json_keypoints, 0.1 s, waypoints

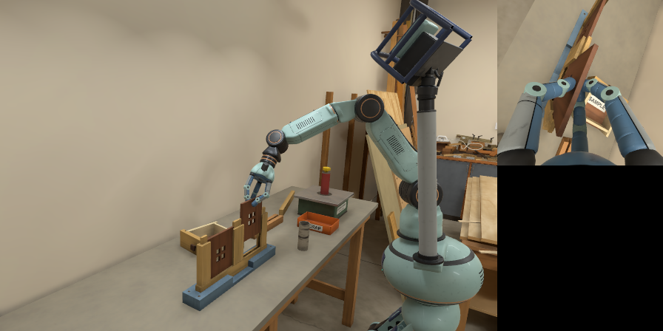R 456 425 244, 5 59 -80, 100 -2 5, 1, tips 0 -16 145, 5 2 147, -5 1 147. Base. Camera -168 1363 617, 55 -81 -21, -82 -57 3
{"arm": {"points": [450.0, 354.0, 339.9, 445.8, 425.4, 243.0, 466.8, 425.0, 244.0], "thumb": [0.0, -15.6, 145.3], "index": [4.7, 1.5, 146.7], "middle": [-4.8, 1.4, 146.8]}, "base": [0.0, 0.0, 0.000]}

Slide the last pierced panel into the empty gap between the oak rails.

{"arm": {"points": [450.4, 354.7, 282.9, 426.9, 426.2, 184.8, 486.1, 424.9, 187.6], "thumb": [0.0, 11.1, 128.3], "index": [-30.6, -17.8, 110.4], "middle": [31.4, -18.0, 110.4]}, "base": [0.0, -0.5, 0.000]}
